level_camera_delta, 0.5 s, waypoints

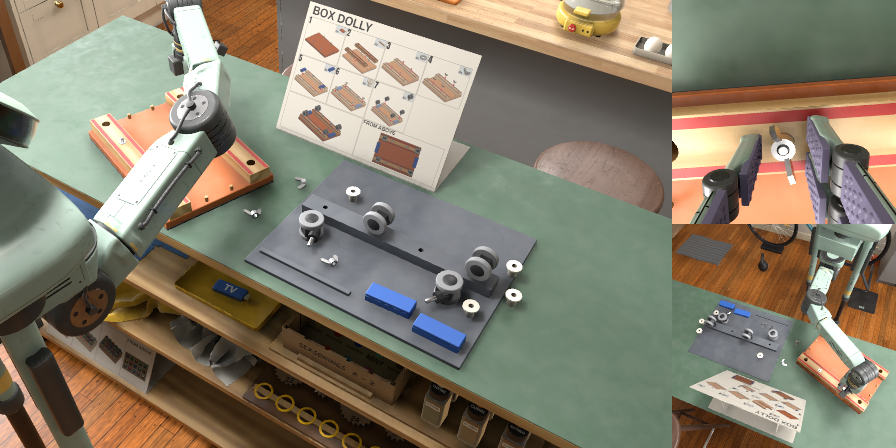R -299 944 1365, 0 100 0, 54 0 -84, 30. Base. Camera 1894, 2 69 72, 100 -2 0

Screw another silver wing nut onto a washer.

R527448448494503496493 B500500500
